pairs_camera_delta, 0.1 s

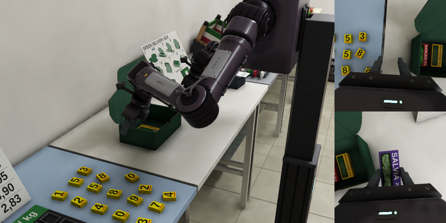R 85 -70 1783, -32 73 60, 61 -33 72, 53. L -145 62 1430, -38 75 55, 44 -37 82, 44. Base. Camera 783, 0 -91 -41

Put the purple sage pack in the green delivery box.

R: position x=-43 y=+14 z=-35 rotation rx=+0.0 ry=-5.0 rz=-2.3 grip=-2 | L: position x=+0 y=+0 z=+0 | base forward=+0 left=+0 turn_left=+0.0
